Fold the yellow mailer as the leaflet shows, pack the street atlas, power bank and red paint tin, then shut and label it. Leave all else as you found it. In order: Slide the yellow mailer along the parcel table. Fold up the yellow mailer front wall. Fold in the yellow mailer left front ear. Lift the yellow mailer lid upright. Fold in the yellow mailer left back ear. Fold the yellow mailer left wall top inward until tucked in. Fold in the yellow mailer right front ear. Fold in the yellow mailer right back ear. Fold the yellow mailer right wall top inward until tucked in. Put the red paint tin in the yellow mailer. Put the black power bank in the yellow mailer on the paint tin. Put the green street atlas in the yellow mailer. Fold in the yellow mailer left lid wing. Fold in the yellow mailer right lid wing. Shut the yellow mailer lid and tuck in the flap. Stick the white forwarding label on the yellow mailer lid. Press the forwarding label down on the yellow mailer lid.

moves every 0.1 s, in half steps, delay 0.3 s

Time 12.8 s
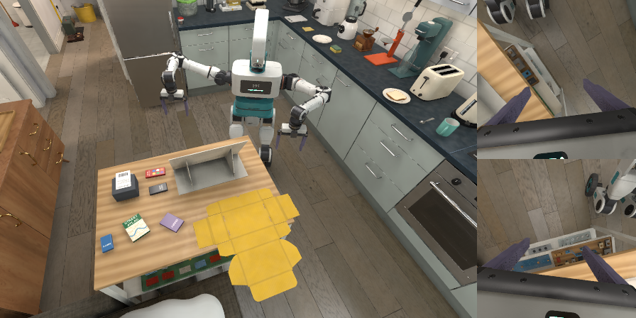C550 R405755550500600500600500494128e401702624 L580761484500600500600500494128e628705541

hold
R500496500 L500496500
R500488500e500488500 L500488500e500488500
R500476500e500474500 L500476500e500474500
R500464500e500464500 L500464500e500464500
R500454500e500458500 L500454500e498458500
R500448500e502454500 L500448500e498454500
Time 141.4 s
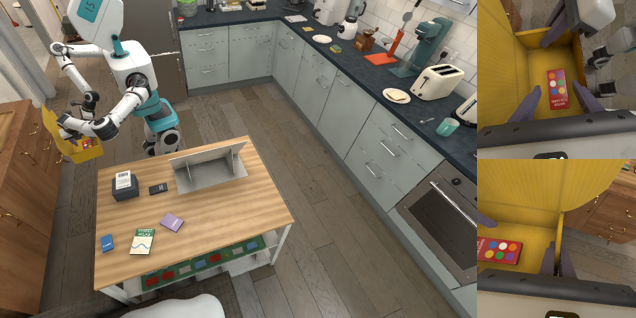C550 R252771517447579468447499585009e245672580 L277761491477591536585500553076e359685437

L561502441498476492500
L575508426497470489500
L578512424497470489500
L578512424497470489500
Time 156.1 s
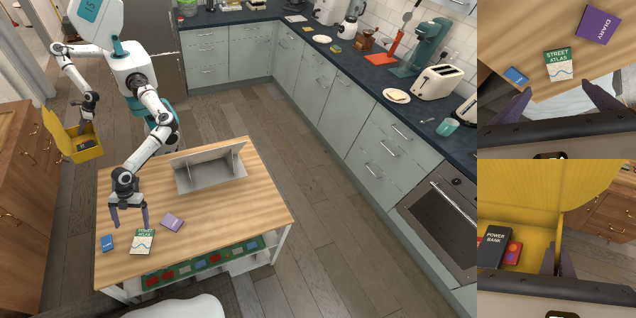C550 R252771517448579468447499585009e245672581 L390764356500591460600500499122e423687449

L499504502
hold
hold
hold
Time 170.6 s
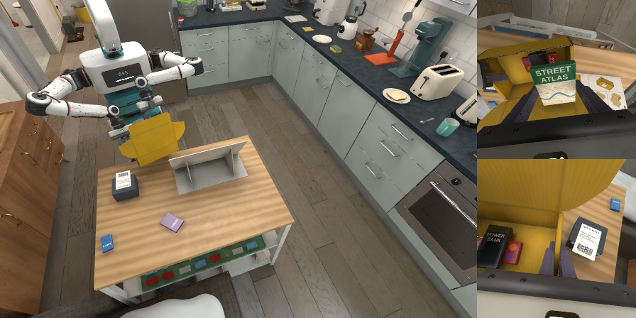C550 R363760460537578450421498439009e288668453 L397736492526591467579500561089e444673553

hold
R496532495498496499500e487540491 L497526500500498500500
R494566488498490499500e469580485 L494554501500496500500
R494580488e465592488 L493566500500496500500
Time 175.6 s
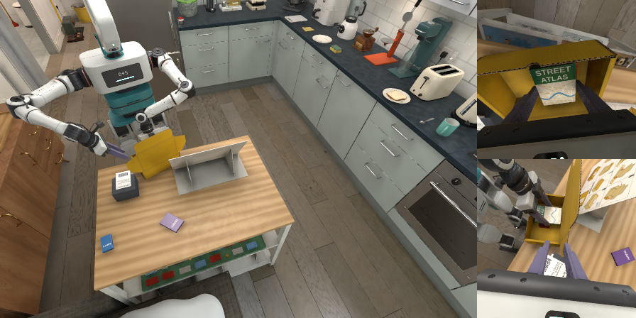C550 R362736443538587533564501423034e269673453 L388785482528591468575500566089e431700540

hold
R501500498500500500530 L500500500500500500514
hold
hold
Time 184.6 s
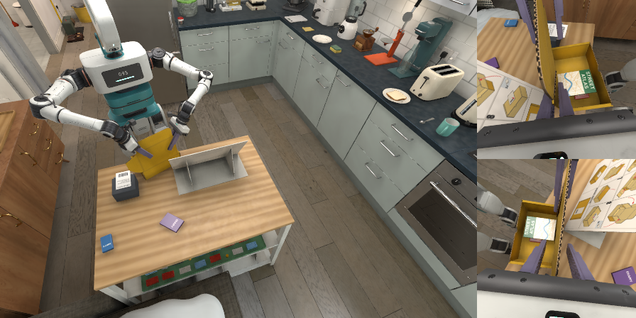C550 R384747456533590528565500424050e290672453 L405758476453579460436500576009e453706576

R463480438510498490500
R493496439509500491500
R526508438507500493500
R538526449506500495500
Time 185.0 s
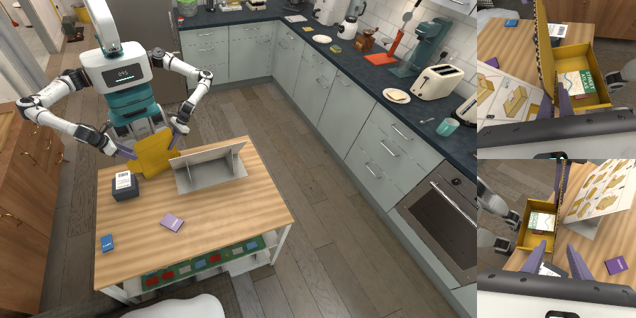C550 R371736442541585534565500424050e276674452 L405758476453579460435500576009e453706576

R529544469503500495500
R513566485
R503588495e512540501
R494584505e496532499
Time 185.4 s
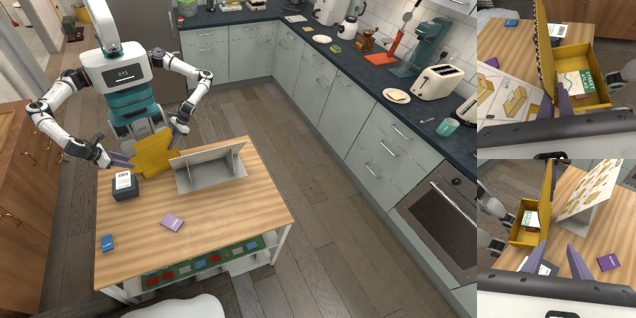C550 R374738429545580540565501424050e286680451 L405758476453579460435500576009e453706576

R482556515e472516498 Le502490497
R469526530e447498495
R458512549
R466504566
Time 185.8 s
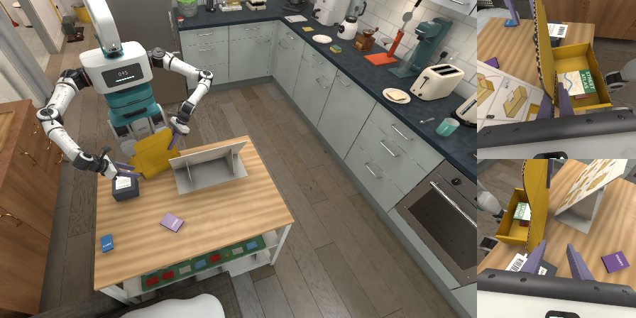C550 R375754428546579541566500425050e290688452 L405758476453579460436500576009e453706576

R486502576
R518502576
R548502568
R561500552
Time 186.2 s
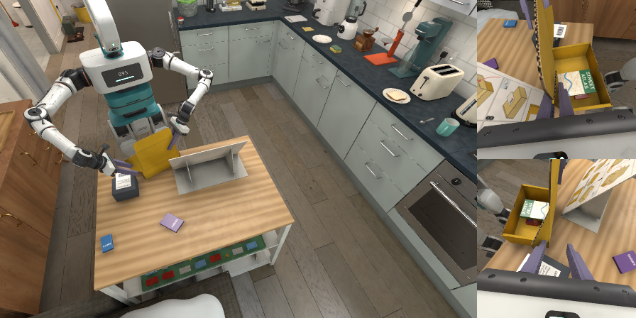C550 R368758438547579539565499424049e275686451 L405758476452579461437500577009e453704576

R567498527
R557500503
R546500486
R515498489
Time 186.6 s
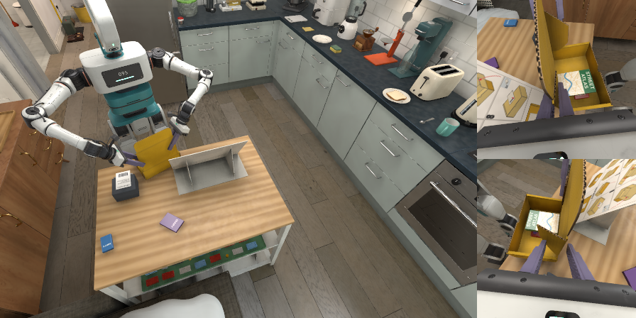C550 R376758452546579540565500424050e277685451 L405758476453579460436500577009e453704576

R470498508
R438490505e435484499
R429478482e436482501
R441462459e456480504
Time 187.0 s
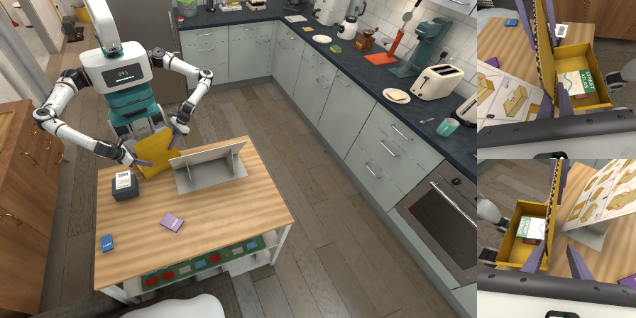C550 R383758451546579540566500425050e282686451 L405758476453579460435500576009e453704576

R460446445498500503500
R486432444494500508500
R513420450492500511500
R533418460490498515500
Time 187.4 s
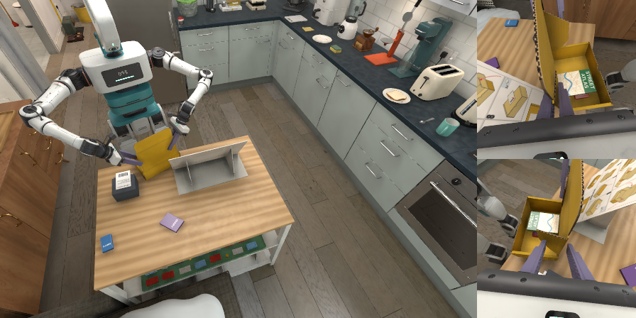C550 R371753448547579540565499424050e273683452 L405758476453579460435500576009e453704576

R547418472486498517500
R558430494486500517500
R567450522490502515500
R574474544495500511500
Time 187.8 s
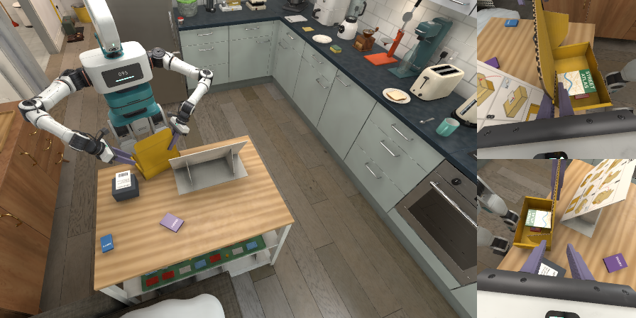C550 R372737437541584535565500424050e281675452 L405758476453579460435501576009e453704576

R578492559501500506500
R570502564505500503500e561494521
R554506559505500503500
R528508554507500505500
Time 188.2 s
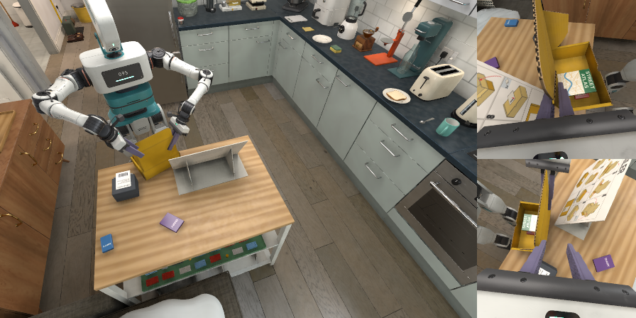C550 R386725440531591529565502424050e299667455 L405758476453579460435500576009e453704576

R497514549511500508500
R473524549515500513500
R458536554520500517500
R459552552523500519500
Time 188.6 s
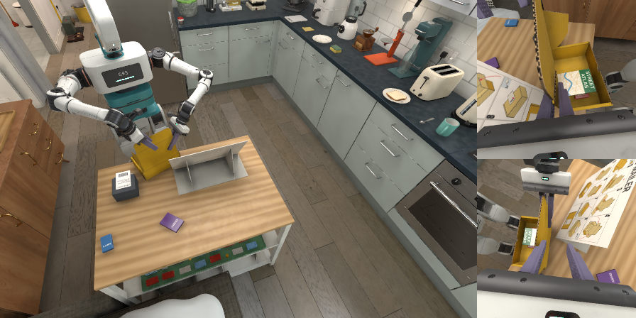C550 R398726453527590533565508424050e310666459 L405758476453579460435500576009e453704576

R471566538521500519500
R483554525517498514500
R492530514
hold
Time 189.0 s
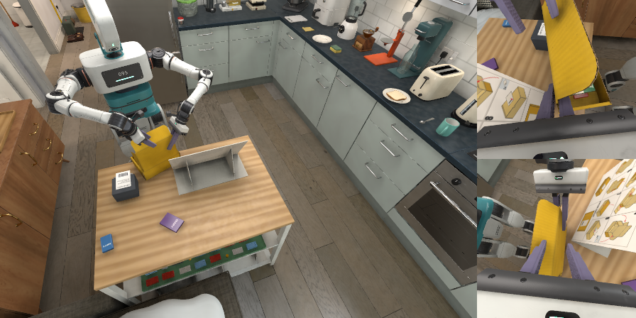C550 R390734464516587546562528427049e309672457 L404758476453579460437501577009e453704576

hold
R497508500
L503498495502496501540
L503498495502496501540
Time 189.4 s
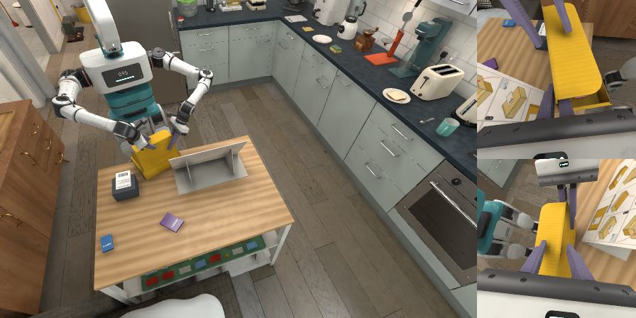C550 R389739467512585551562534429050e311674457 L405758476453579461436501577009e453704576

L503498495500496503540
L503498495499496502540
L502500497500496500540
L501500498502498501525
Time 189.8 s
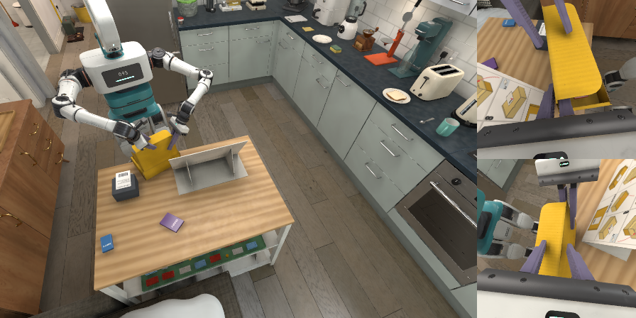C550 R389739467512585551561534429050e311674457 L405758476453579461436500577009e453704576

hold
L501500498500500500500
hold
hold
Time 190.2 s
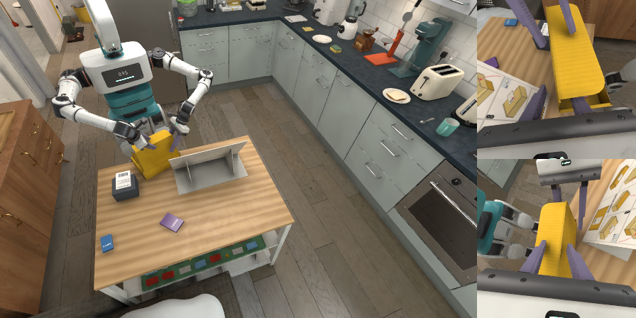C550 R389739467512585552561535429050e310674457 L405758476453579460435500576057e453704576

L514504515
L536508540500498500500
L555510553500496500500
L563510549499498502500
L565514529498500503500
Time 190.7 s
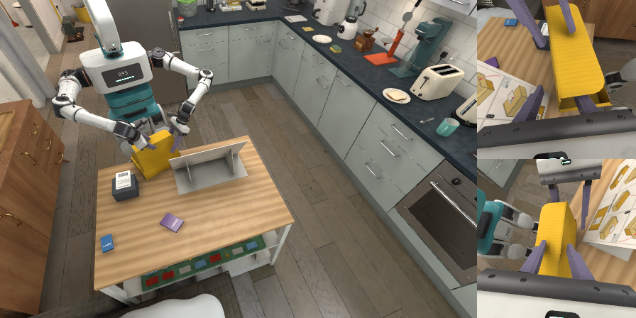C550 R389739467512585552561535429050e310674457 L406758477453579460435500576064e453704577

L568520504495500507500
L552520492495500507500
L523512494
L505502496
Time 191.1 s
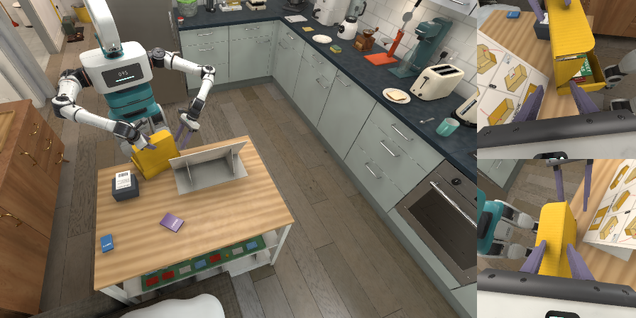C550 R389739467512585552561535429050e310674457 L420761486453578458434500575064e456704589

hold
hold
hold
L500500500500500500460
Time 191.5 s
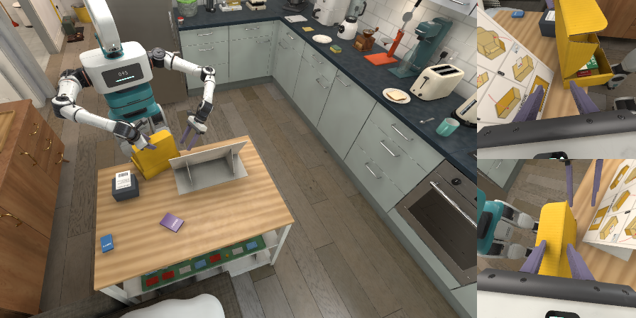C550 R389739467512585552561535429050e310674457 L426763485451576457434500575064e455706589

L500500500500500500460
L500500500500500500460
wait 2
L500502500500500500460
L500502500500500500476
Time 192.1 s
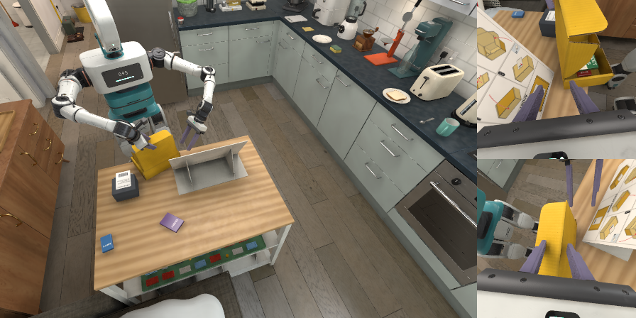C550 R389739467512585552561535429050e310674457 L426763485451576457434500575056e455706589

hold
hold
hold
hold
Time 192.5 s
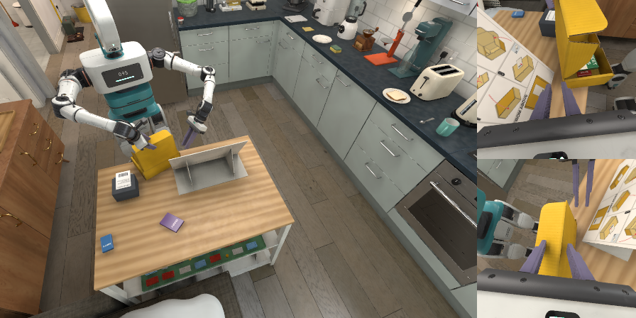C550 R389739467512585552561535429050e310674457 L426763485451576457434500575024e455706589

hold
R498508499497500498500 L500504497497500500500
R491518506487500491500 L494528481488500499500
R481528516477498481500e429476480 L485554465480500498500
R477534523473498476500e418472482 L463562452484498499500
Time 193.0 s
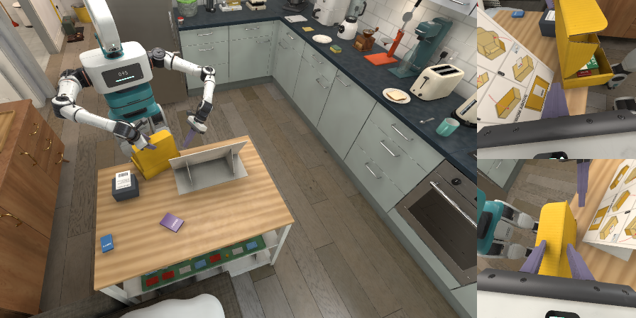C550 R389739467512585552561535429050e310674457 L426763485451576457434500575000e455706589

R474534523473498476500 L446556445491498499500
R473536525474498477500 L437548447
R472540527474498477500 L443540456498500499500
R471544528474500477500 L451528468
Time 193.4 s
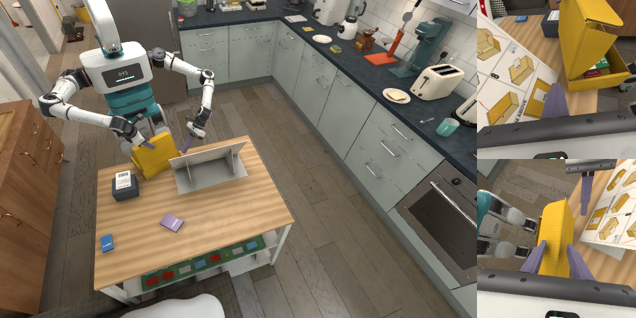C550 R385744471521589540565518426050e298670454 L422773479451571449434508574000e453713587

R473546525474500477500 L462518481
R475546522475500480500 L480508491
R479546520477500481500
R482544519478498482500
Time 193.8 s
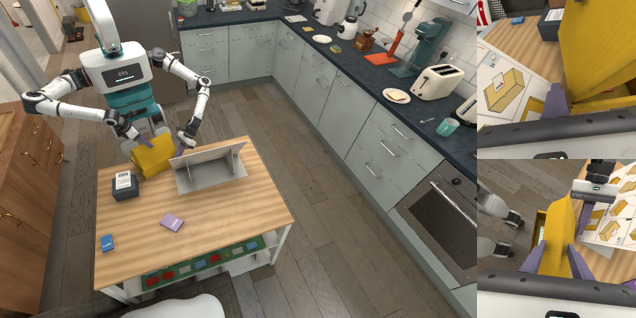C550 R380750477537590522566491425052e284666453 L409781469452570448434510575000e448718577

R483544517481498482500e481556489
R486542517484500484500e471580485
R486538517490500490500e478570490
R488530514496500495500e492540497
